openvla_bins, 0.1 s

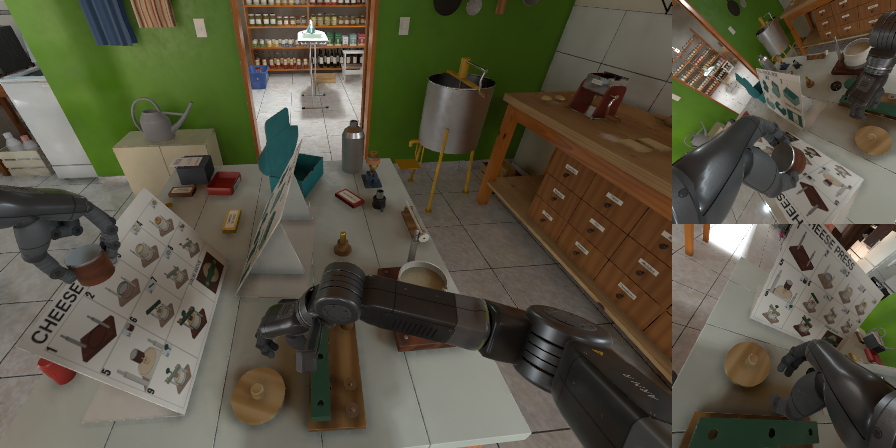R -97 245 590, 0 78 62, -96 -17 22, 36, tips 15 21 124, 23 72 125, 7 72 125, -10 40 66, -21 39 60. L -343 51 427, 0 78 62, -41 56 -72, 36, tips 15 -21 124, 24 -73 125, 6 -72 125, -10 -43 56, -22 -42 51. Base. Camera 664, 0 -79 -62

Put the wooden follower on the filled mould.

115 139 126 128 133 130 95 128 128 128 128 128 128 128 128 128 128 128 128 128 128 128 128 128 128 128 128 128 58 128 128 128 128 128 128 128 128 128 128 128 128 128 128 128 128 128 128
